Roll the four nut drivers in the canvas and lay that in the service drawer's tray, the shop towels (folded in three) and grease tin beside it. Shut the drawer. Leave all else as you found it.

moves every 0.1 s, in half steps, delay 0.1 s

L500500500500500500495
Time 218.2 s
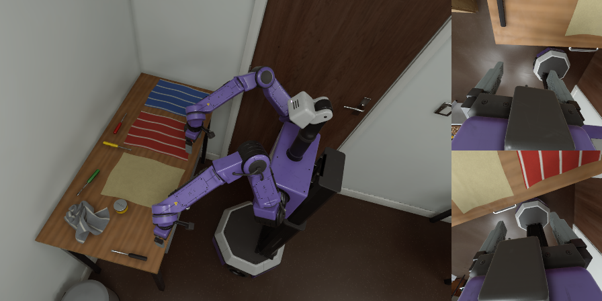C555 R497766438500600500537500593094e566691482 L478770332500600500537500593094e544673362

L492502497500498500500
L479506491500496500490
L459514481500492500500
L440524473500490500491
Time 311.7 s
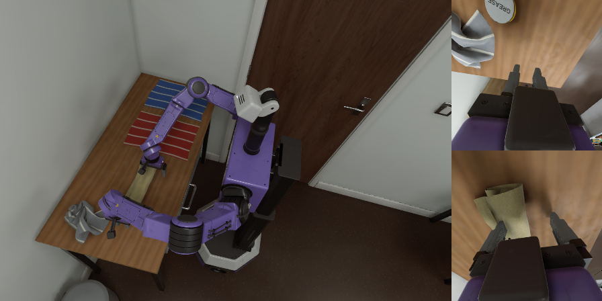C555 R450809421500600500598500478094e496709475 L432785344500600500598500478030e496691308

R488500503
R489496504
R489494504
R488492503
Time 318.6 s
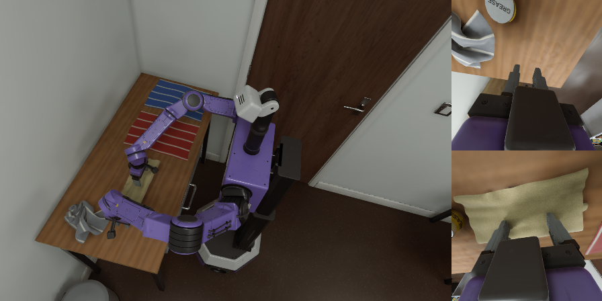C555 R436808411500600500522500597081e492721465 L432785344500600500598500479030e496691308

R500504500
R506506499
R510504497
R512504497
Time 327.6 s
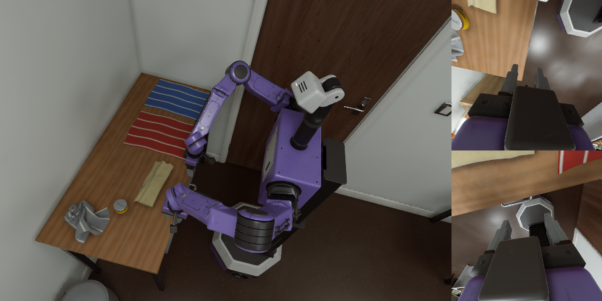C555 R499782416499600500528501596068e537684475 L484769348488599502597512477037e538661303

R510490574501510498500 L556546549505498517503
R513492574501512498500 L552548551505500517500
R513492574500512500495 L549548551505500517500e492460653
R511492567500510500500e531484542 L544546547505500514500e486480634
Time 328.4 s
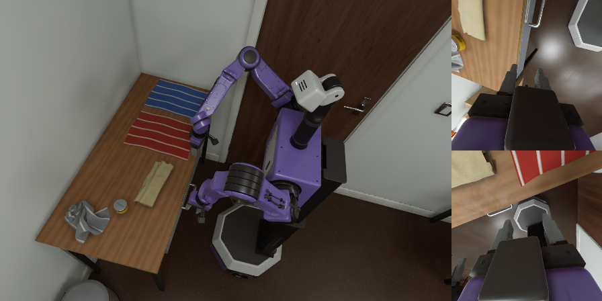C555 R503779441499600500541501591064e548679493 L501785365470595506593530478040e531655330

R512492573501512498500 L526554554507500521500
R512492578500514500500 L529556561506500522500
R512494578500516500500 L529558561506500522500
R510494574500516500496 L527560557504500521500
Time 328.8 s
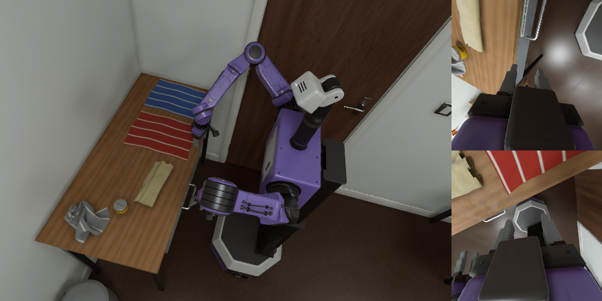C555 R504777453500600500548501588059e555678502 L506796374459591509588542480040e517670329

R510494571501516498500 L524564554505500519500
R510494571501518498500 L521566554507500521500
R510494574501520498500 L521568557507500521500
R510494571500520500496 L520566556504500521500
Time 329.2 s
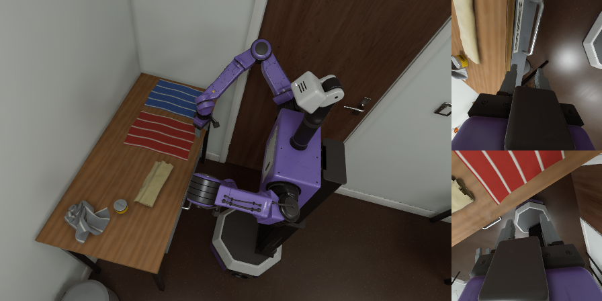C555 R506776467500600500557500582055e564678509 L510807384448585512583553482040e507689341

R509494566502518501500 L516562551504500518500
R508496555500516500500 L512552540503500515500
R506496538501512498500 L508538529503500512500
R503498522 L504524518
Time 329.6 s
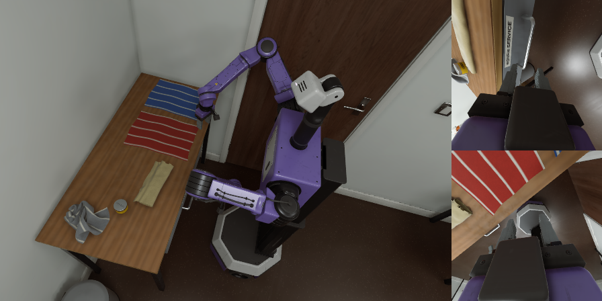C555 R508775478500600499566501575051e571679515 L513818393439578514576562483040e506706355

R501498511
hold
hold
hold
L490510503500502500497
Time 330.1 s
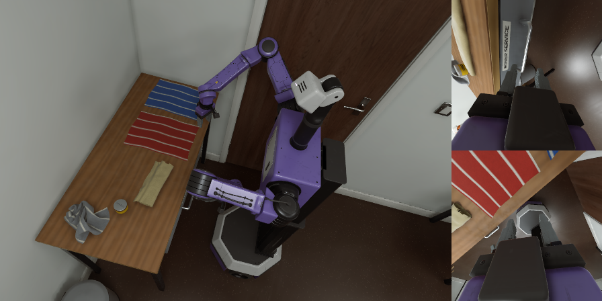C555 R508775480500600500567500574051e573680516 L513820395438577514575564483040e506711358

L481520508498502496495
L468534515498500493496
L460540519497500490496
L460542519497500490500
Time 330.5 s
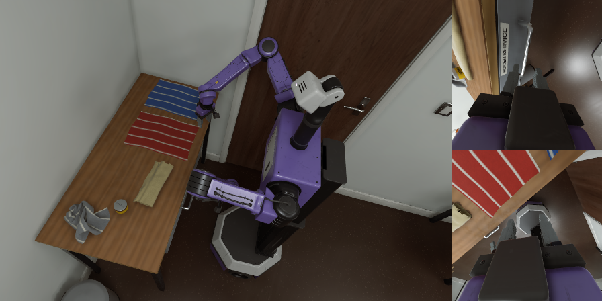C555 R508775480500600500567500574051e573680516 L509824397440578513577562483031e506712358

L462540516499502492500
L470534512499500494500
L475530509
L478526506
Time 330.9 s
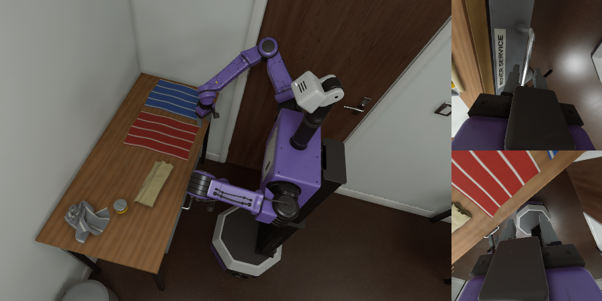C555 R508775480500600500567500574051e573680516 L503831399443581513579558482031e507714359

L482524504
L485522503
L488518503
L492514501
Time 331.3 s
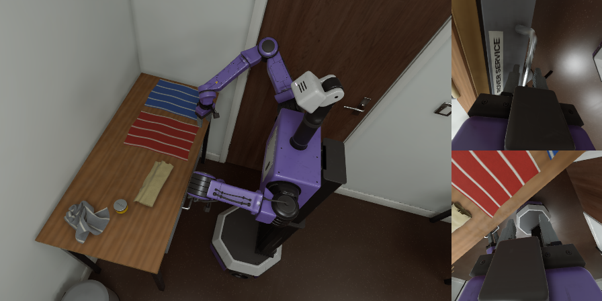C555 R508775480500600500567500574051e573680516 L499836400443581512579558482031e507718359

hold
hold
L500500500
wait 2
L500500500500500500497
hold
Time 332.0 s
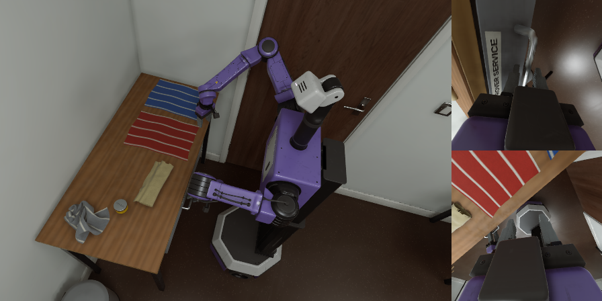C555 R508775480500600500567500574051e573680516 L498837400443581513579558482031e507719359

L500500500500500500497
hold
L500500500500500500497
hold
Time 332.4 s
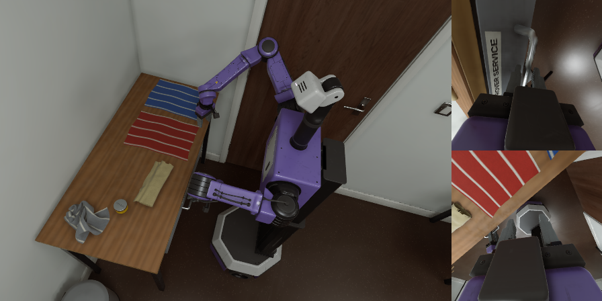C555 R508775480500600500567500574051e573680516 L498837400443581513579558482025e507719359

L500500500500500500497
hold
L500500500500502500497
hold
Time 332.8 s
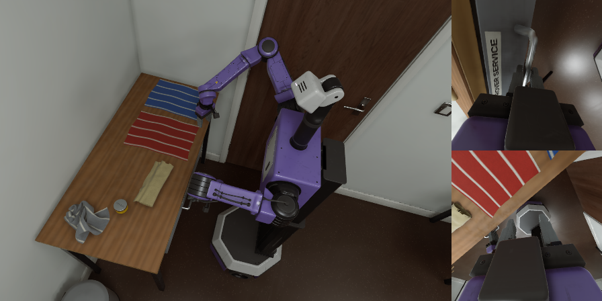C555 R508775480500600500567500574051e573680516 L498837400443581513579558482019e507719360

L500500500500500500497
hold
L501500498500500500497
hold
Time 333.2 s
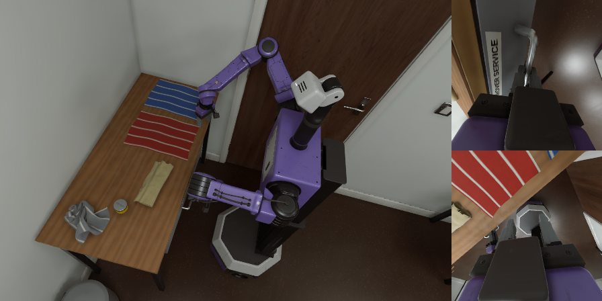C555 R508775480500600500567500574051e573680516 L498837400443581513579558482012e507719359

L503500500498500499497
hold
hold
hold
L503500500500502500500
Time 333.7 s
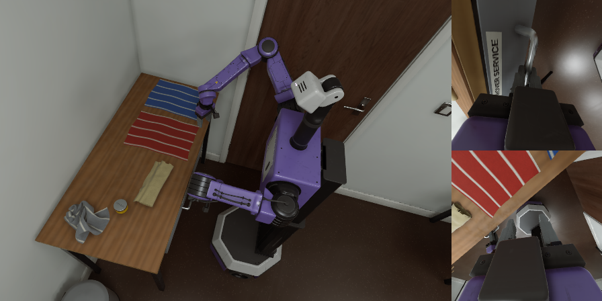C555 R508775480500600500567500574051e573680516 L498837400443581512579558482012e507719359

L506500499
L510500497
L515500497
L521500496
L525500494
